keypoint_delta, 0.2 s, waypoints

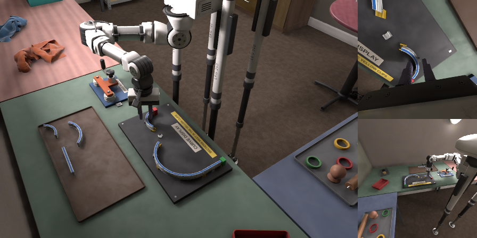R -119 755 795, 0 100 0, -100 0 -5, 26. Base. Camera 809, 1 70 72, 100 -1 0

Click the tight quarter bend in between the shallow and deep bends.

R475485496500501493500501507 B500500500
